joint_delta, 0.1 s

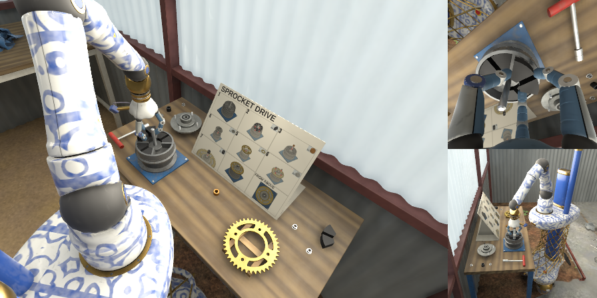R joints -30 31 -22 114 19 39 1, 473 85 124, 0 1 -100, 100 -9 0, 41, tips 0 -28 146, 26 15 146, -24 14 146. Torso joints 576. Base. Camera -161 -244 756, 69 5 -72, 15 -99 7

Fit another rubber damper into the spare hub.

R506511507498506493495485t500504499i494497498m506497498 B500500500
